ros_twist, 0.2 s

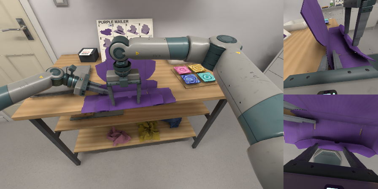R 559 -1 36, 0 1 -100, -1 -100 -1, 110. L 668 85 19, 0 -89 -46, -100 1 -1, 17. Base. Camera 135 -12 459, 73 -12 -67, -16 -99 0

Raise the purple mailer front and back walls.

right_twist: {linear: {x: 0.003, y: 0.001, z: -0.007}, angular: {x: 0.00, y: 0.00, z: 0.00}}
right_gripper: {position: 0.110}
left_twist: {linear: {x: -0.009, y: -0.053, z: 0.001}, angular: {x: 0.03, y: -0.01, z: -0.03}}
left_gripper: {position: 0.016}
cmd_vel: {linear: {x: 0.000, y: 0.000}, angular: {z: 0.00}}
